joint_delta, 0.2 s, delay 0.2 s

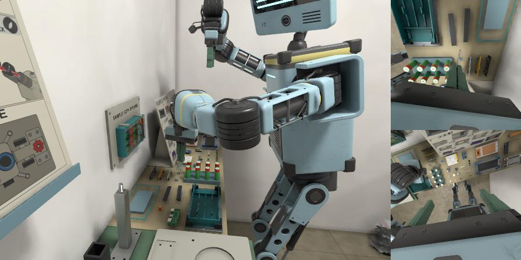R joints 122 5 -67 84 110 -115 88, 365 20 446, 0 0 -100, 0 -100 0, 110. L joints 87 45 -84 107 78 -89 -40, 444 216 106, 2 1 -100, 98 -18 2, 1. Torso joints 503. Base. Camera 299 942 458, 12 -94 -31, -99 -14 3

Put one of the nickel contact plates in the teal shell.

L511673475610505535139499 B500500500
